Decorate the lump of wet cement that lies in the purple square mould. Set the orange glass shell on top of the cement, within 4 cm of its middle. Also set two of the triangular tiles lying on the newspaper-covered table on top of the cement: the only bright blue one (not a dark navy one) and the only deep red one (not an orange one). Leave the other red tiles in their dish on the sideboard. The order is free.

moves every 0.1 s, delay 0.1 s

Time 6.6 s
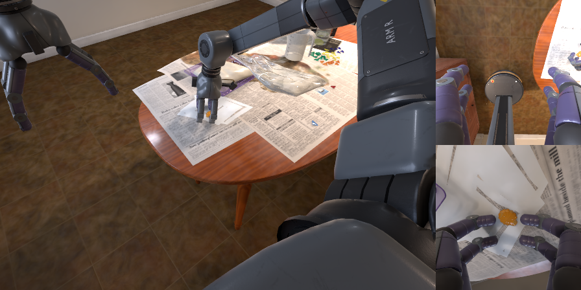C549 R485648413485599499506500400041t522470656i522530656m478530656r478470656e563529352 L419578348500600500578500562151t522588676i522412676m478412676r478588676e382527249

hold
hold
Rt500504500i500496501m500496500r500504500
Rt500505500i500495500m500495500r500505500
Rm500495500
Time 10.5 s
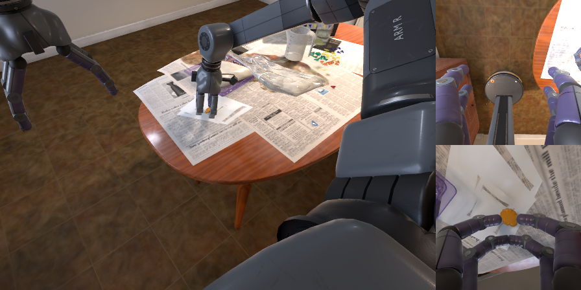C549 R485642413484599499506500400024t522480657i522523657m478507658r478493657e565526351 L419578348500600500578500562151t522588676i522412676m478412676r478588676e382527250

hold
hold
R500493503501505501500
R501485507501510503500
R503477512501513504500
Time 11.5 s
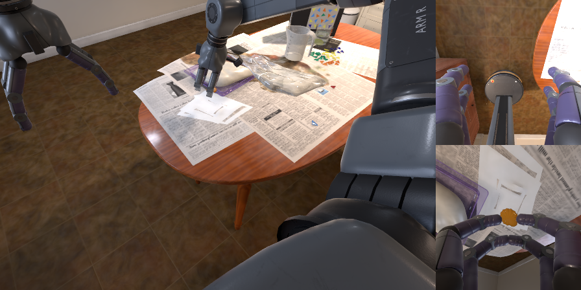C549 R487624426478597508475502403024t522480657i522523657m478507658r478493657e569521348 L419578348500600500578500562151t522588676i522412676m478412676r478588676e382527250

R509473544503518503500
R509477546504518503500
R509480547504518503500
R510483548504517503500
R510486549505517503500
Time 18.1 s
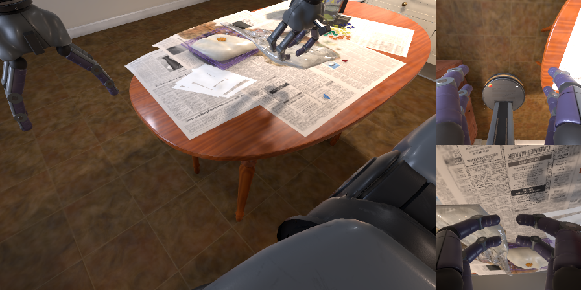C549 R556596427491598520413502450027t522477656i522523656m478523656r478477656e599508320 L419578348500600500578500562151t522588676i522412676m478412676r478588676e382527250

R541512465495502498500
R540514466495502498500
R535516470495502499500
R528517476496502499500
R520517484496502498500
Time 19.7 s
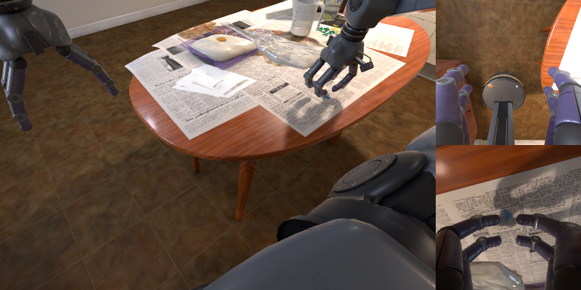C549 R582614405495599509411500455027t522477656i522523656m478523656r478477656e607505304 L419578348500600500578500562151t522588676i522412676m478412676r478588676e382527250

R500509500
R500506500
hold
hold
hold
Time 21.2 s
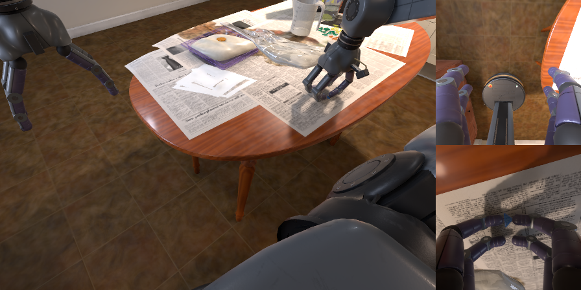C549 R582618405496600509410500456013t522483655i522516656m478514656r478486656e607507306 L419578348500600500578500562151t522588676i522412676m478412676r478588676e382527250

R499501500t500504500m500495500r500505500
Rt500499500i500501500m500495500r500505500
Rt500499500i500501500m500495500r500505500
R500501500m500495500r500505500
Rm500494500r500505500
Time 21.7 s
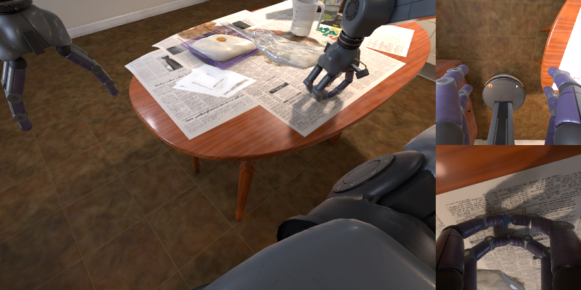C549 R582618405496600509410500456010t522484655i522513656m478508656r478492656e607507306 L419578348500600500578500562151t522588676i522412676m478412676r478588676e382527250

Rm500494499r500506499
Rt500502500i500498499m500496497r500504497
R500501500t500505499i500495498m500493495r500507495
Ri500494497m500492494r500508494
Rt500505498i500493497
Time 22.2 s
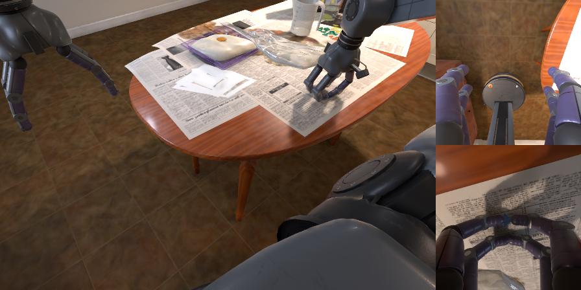C549 R582618405496600509410500456010t522485655i522514656m478507657r478492657e607507306 L419578348500600500578500562151t522588676i522412676m478412676r478588676e382527250

R499501500t500505497i500492496m500491494r500509494
Ri500491496
hold
hold
R499498500
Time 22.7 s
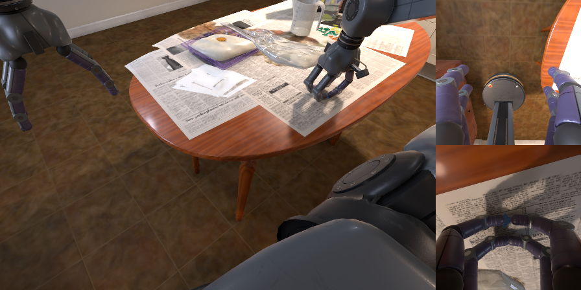C549 R582618405496600509410500456010t522485656i522514656m478507657r478493656e607507306 L419578348500600500578500562151t522588676i522412676m478412676r478588676e382527250

R499493500
R498484502
R495477504
R488471509501501501500
R480469515502501501500
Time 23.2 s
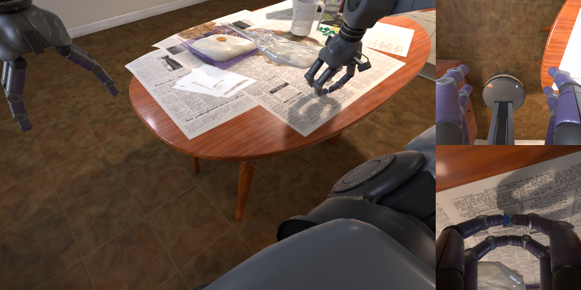C549 R581612406496599509410500456009t522485656i522513656m478507657r478493656e606505305 L419578348500600500578500562151t522588676i522412676m478412676r478588676e382527250

R473471520502501501500
R467474525502501501500
R463479528502501501500
R461484529502501501500
R460488530503501501500
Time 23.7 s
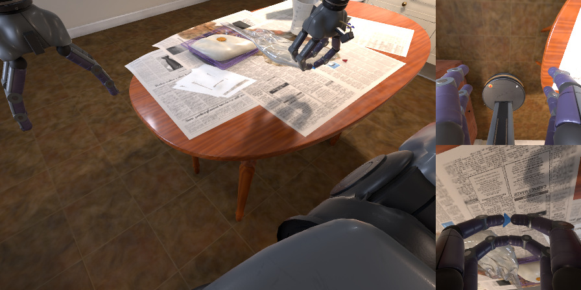C549 R565597418494599513409500458009t522485656i522513656m478507657r478493656e601504312 L419578348500600500578500562151t522588676i522412676m478412676r478588676e382527250

R460490530503501502500
R459492530504501502500
R459494531504501502500
R459496531504501501500
R460498531504501501500
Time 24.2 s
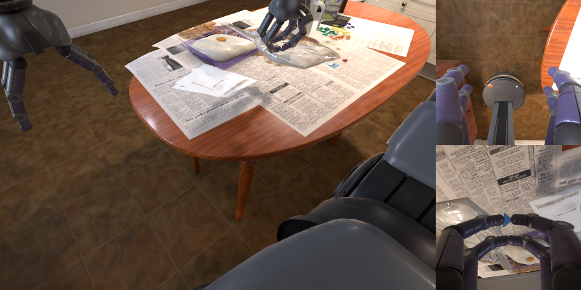C549 R543592435492598517408500460009t522485656i522513656m478507657r478493656e590507328 L419578348500600500578500562151t522588676i522412676m478412676r478588676e382527249

R460500531504502502500
R459501531504502502500
R459503531504501502500
R459505531504501501500
R460508531504501501500
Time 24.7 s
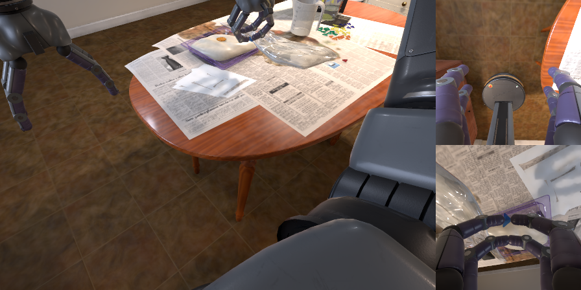C549 R520592452491597522407500462009t522485656i522513656m478507657r478493656e569509342 L419578348500600500578500562151t522588676i522412676m478412676r478588676e382527249

R460510530504501502500
R465512526504501502500
R471513522
R478512517504500501500
R485512512
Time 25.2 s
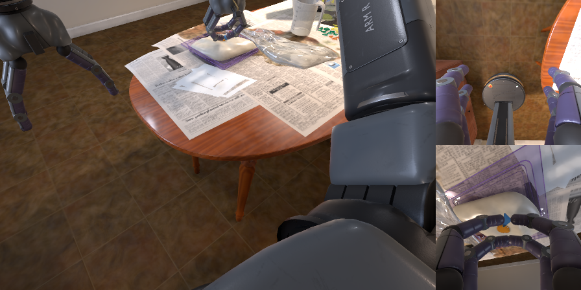C549 R501599467489596526407499464009t522485656i522513656m478507657r478493656e548520352 L419578348500600500578500562151t522588676i522412676m478412676r478588676e382527249

R491509508
R494508505
R497506503501501500500
R498503502
R499501500501500500500
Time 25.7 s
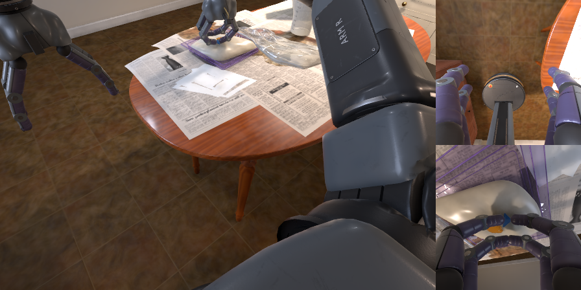C549 R495604471489595529406500465009t522485656i522513656m478507657r478493656e543525354 L419578348500600500578500562151t522588676i522412676m478412676r478588676e382527249

hold
hold
hold
hold
hold
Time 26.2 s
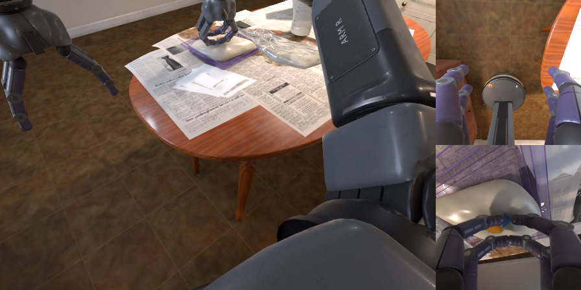C549 R495605471489595530406500465009t522485656i522513656m478507657r478493656e543525354 L419578348500600500578500562151t522588676i522412676m478412676r478588676e382527249

hold
Ri500492496m500491495r500509495
Rt500502499i500496498m500496498r500504498
Rt500499500i500501500m500501500r500499500
Rt500498500i500502500m500502500r500498500
Rt500496500i500504500m500503500r500497500
Rt500493500i500507500m500510499r500490499
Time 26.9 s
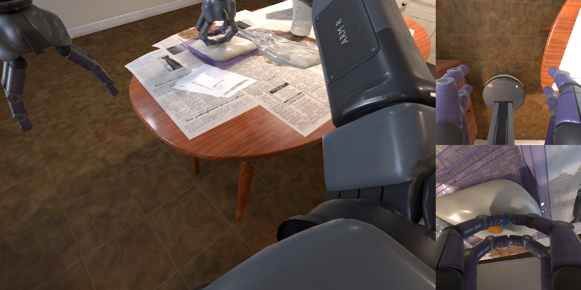C549 R495604471489595530406500465011t522484656i522514656m478508657r478491657e543525354 L419578348500600500578500562151t522588676i522412676m478412676r478588676e382527249

Ri500506500m500512499r500488499
Rt500498500
hold
hold
hold
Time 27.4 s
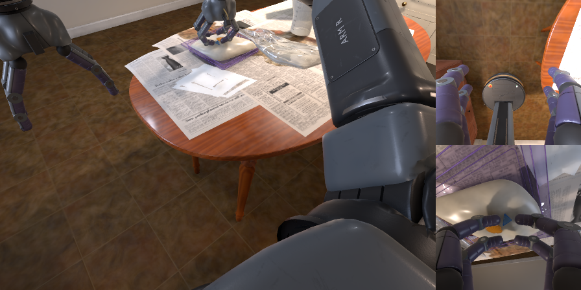C549 R495604471489595530406500465023t522479656i522521656m478520656r478479656e543525354 L419578348500600500578500562151t522588676i522412676m478412676r478588676e382527249

R502497500
R505493500t500499500i500501500m500501500
R511489499500503500500t500498500i500503500m500503500r500498500
R518487498500507500500
R528487497499510500500t500498500m500502500r500498500
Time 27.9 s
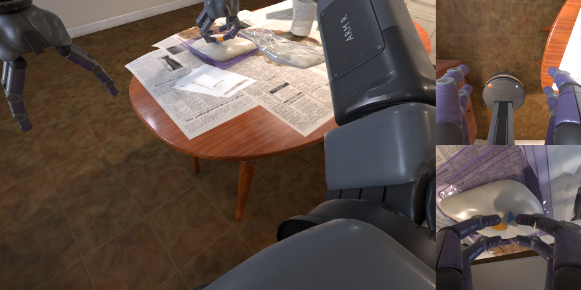C549 R499601471490595530405500468026t522478656i522522656m478522656r478478656e544523353 L419578348500600500578500562151t522588676i522412676m478412676r478588676e382527249

R535487496499512500500
R541489496499514500500
R544491496499515500500
R545493495499516500500
R546495495499516500500
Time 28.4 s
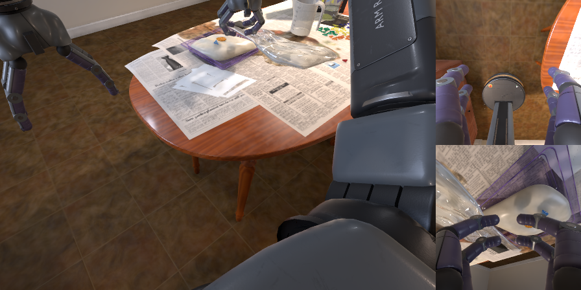C549 R522595469498595531400499496028t522476656i522524656m478524656r478477656e556515349 L419578348500600500578500562151t522588676i522412676m478412676r478588676e382527249

R546496495499516500500
R547497495499517500500
R546498495499518500500
R546499495499518500500
R546500495500518500500
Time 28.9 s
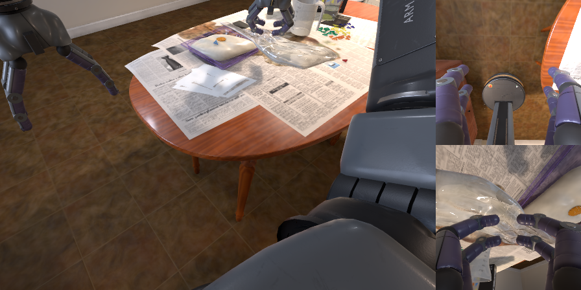C549 R546594466506596529403498526028t522476656i522524656m478524656r478477656e564512345 L419578348500600500578500562151t522588676i522412676m478412676r478588676e382527250

R546500495500518500500
R546501494499519500500
R546502494499519500500
R546503494499518500500
R545504494499518500500
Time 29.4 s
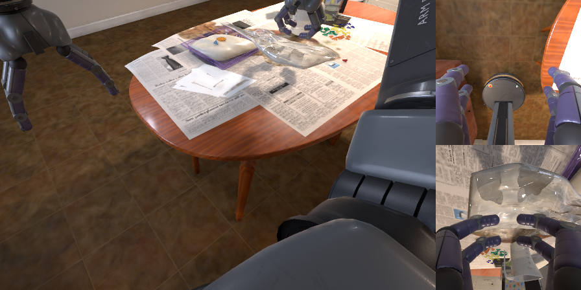C549 R572595463514596524418497557028t522476656i522524656m478524656r478477656e571512343 L419578348500600500578500562151t522588676i522412676m478412676r478588676e382527249

R545505494500518500500
R545507494500517500500
R545508494500517500500
R544509494500517500500
R543511494500516500500
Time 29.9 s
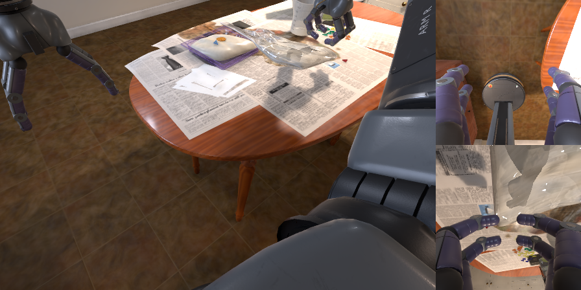C549 R597598460520596518442497581028t522476656i522524656m478524656r478477656e576517343 L419578348500600500578500562151t522588676i522412676m478412676r478588676e382527249

R542513495500516500500
R538515496500515500500
R532515496500514500500
R524513497500513500500
R516511498500512500500
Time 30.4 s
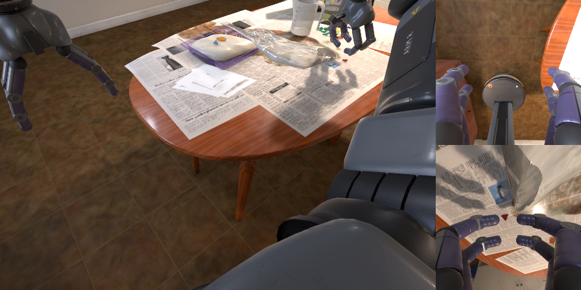C549 R618606457523597511468497595028t522476656i522524656m478524656r478477656e579528345 L419578348500600500578500562151t522588676i522412676m478412676r478588676e382527249

R510508499500509499500
R506506500
R503504500
R502502500
hold
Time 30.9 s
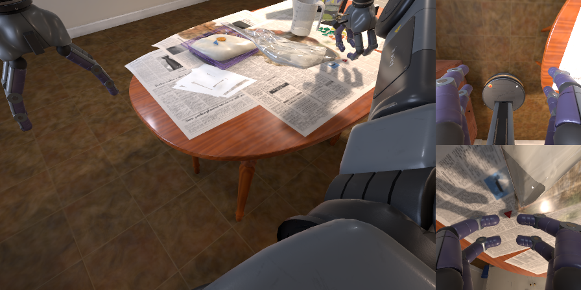C549 R622610456525596509478497597028t522476656i522524656m478524656r478477656e579535348 L419578348500600500578500562151t522588676i522412676m478412676r478588676e382527249

hold
hold
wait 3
R500499499
hold
hold
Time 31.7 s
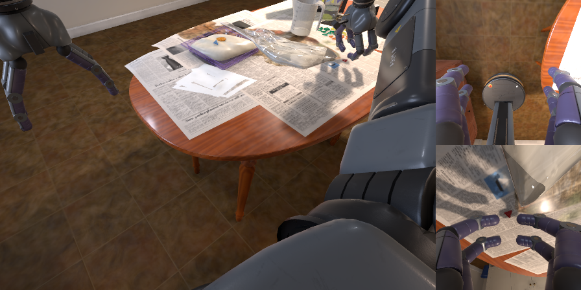C549 R622610456525596509478497597028t522476656i522524656m478524656r478477656e579535348 L419578348500600500578500562151t522588676i522412676m478412676r478588676e382527249

hold
R502507500500501500500t500501500i500499499m500499500
R505513500500502501500
R506515501500502501500
R504513501
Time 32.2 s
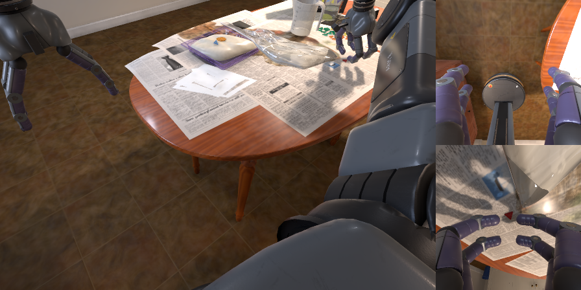C549 R624613456524597508479497598027t522477656i522523656m478523656r478477656e579538348 L419578348500600500578500562151t522588676i522412676m478412676r478588676e382527249

R503509501501501500500
R502505500
R501503500
R500501500
hold
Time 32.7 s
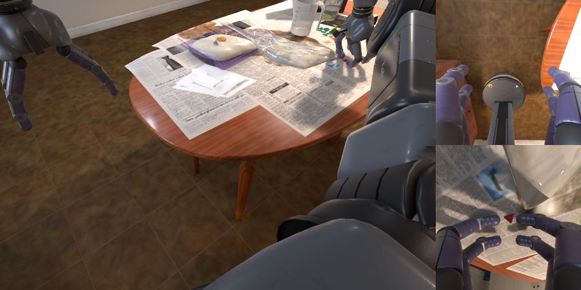C549 R625617457524597509481496598027t522477655i522523656m478523656r478477656e579543349 L419578348500600500578500562151t522588676i522412676m478412676r478588676e382527250

Rt500499501
hold
hold
Rt500504501i500495500m500495500r500505500
hold
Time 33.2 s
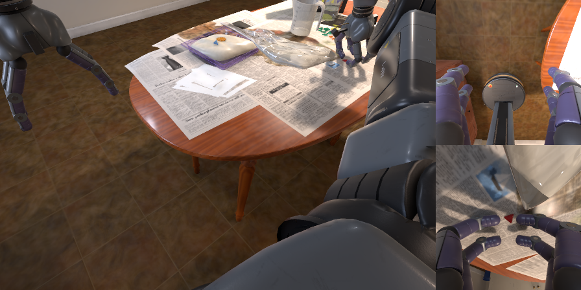C549 R625617457524597508481496598026t522478655i522523656m478523656r478477656e579542349 L419578348500600500578500562151t522588676i522412676m478412676r478588676e382527250

Rm500495500r500505500
Rt500503500i500495500m500495500r500505500
Rt500503500i500495500m500495500r500505500
Rm500495500r500505500
Rt500503500i500495500m500495500r500505500
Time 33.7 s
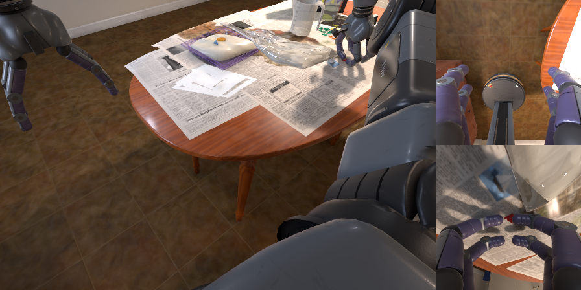C549 R625617457524597508480496598014t522483656i522515656m478515656r478484656e579542349 L419578348500600500578500562151t522588676i522412676m478412676r478588676e382527250

Rt500504500i500495500m500495500r500505500
Rm500495500r500505500
Rt500499500i500501500m500495500r500505500
Ri500500499m500495500r500505500
Rm500495500r500505500
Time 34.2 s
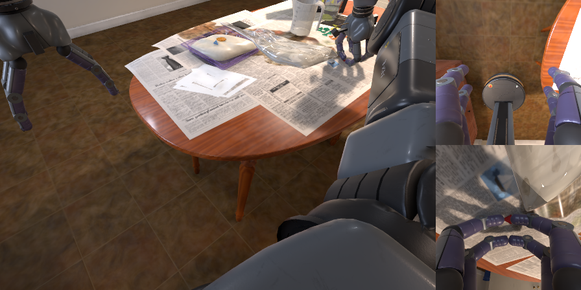C549 R625617457524597509480496598010t522484656i522513656m478508656r478491656e579542349 L419578348500600500578500562151t522588676i522412676m478412676r478588676e382527250

Rm500494499r500506499
Rr500506499
Rt500503500i500498499m500496497r500504497
Rt500505499i500495498m500493495r500507495
Rt500506498i500492496m500490493r500510493
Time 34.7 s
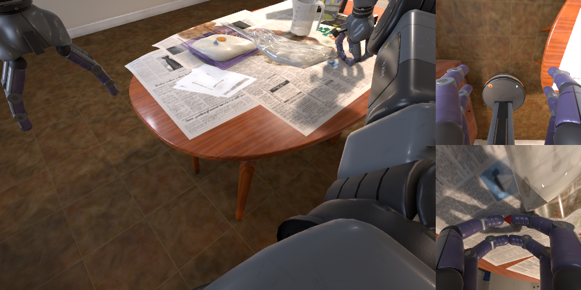C549 R625617457524597508481496598010t522484655i522513656m478507658r478492658e579542349 L419578348500600500578500562151t522588676i522412676m478412676r478588676e382527250

hold
Rt500506497
Ri500491496
hold
hold
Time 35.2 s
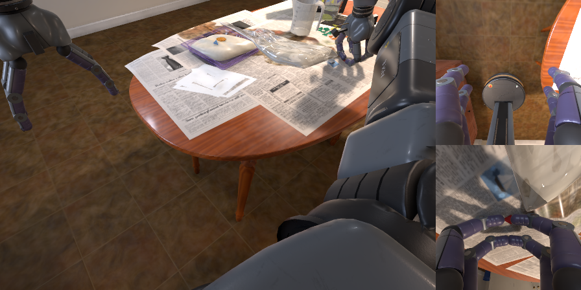C549 R625617457524597508481496598010t522485656i522514656m478507657r478493657e579542349 L419578348500600500578500562151t522588676i522412676m478412676r478588676e382527250

R500500501
R500498500
R500495500
R500492500
R500489500
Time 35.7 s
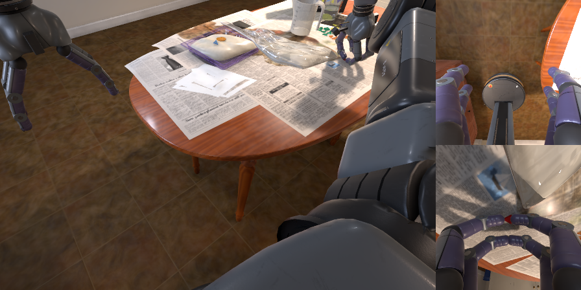C549 R625616457524597509481496598010t522485656i522514657m478507657r478493657e579542349 L419578348500600500578500562151t522588676i522412676m478412676r478588676e382527249

R500488500
R500488500
R500491499
R500495499
R500498500
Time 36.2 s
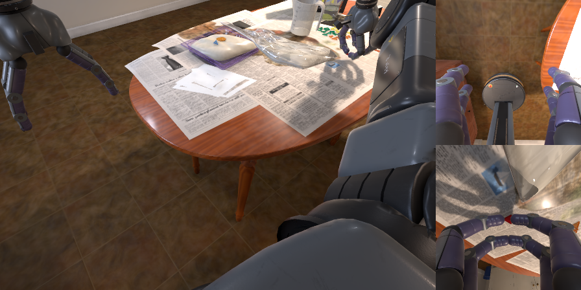C549 R625610457524597509481496598010t522485656i522514657m478507657r478493657e579540349 L419578348500600500578500562151t522588676i522412676m478412676r478588676e382527249

hold
hold
hold
R496493501500495500500
R491486503500489499500
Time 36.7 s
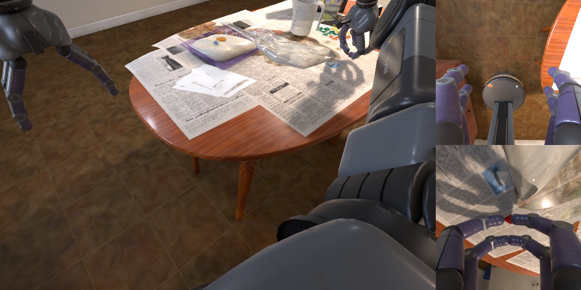C549 R625610457524597509480496598010t522485656i522514657m478507657r478493657e579540349 L419578348500600500578500562151t522588676i522412676m478412676r478588676e382527249

R483481504500487499500
R475479504500486499500
R465479506499485499500
R456480508499484499500
R452484507500484499500e494479496
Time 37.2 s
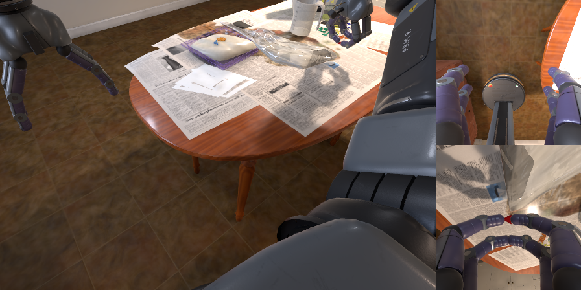C549 R611600460523596515454497589010t522485656i522514657m478507657r478493657e578527346 L419578348500600500578500562151t522588676i522412676m478412676r478588676e382527250

R450487507500483500500e493483496
R449489508500482500500
R449492508500482500500
R448494508500482500500
R448495508500482500500
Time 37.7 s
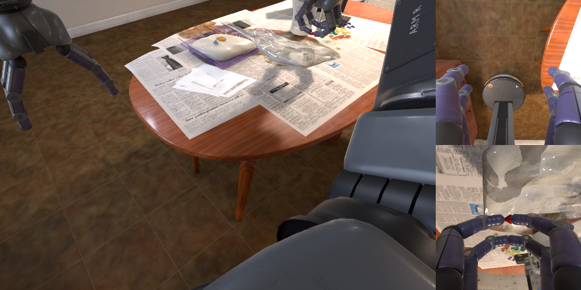C549 R583593465518596522428498569010t522485656i522514657m478507657r478493657e572517344 L419578348500600500578500562151t522588676i522412676m478412676r478588676e382527249

R448497508500482500500
R448498508500482500500
R448500508501482500500
R447501507501482500500
R447503507501483499500
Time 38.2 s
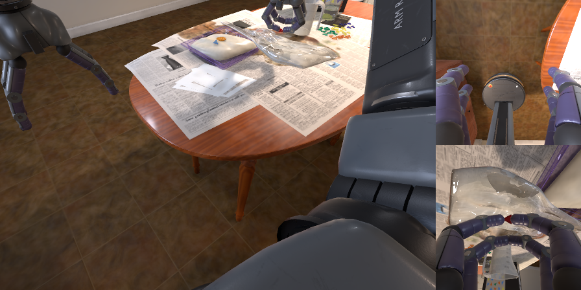C549 R554592469511596527408499540010t522485656i522514657m478507657r478493657e564515347 L419578348500600500578500562151t522588676i522412676m478412676r478588676e382527249

R448504507501483500500
R448507507500483500500
R450509506500484500500
R455512505501485500500
R463513505501486500500
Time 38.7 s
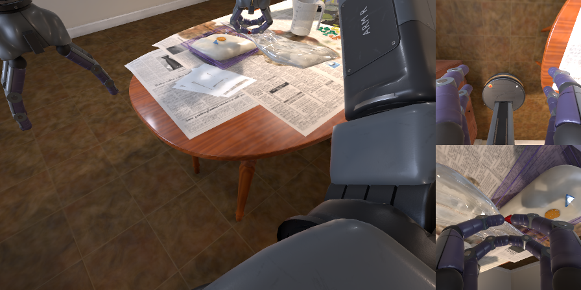C549 R523597473503595530400501507010t522485656i522514657m478507657r478493657e550519352 L419578348500600500578500562151t522588676i522412676m478412676r478588676e382527249

R472512503501486501500
R480512502501488501500
R487510501501493500500
R492508501
R496506500
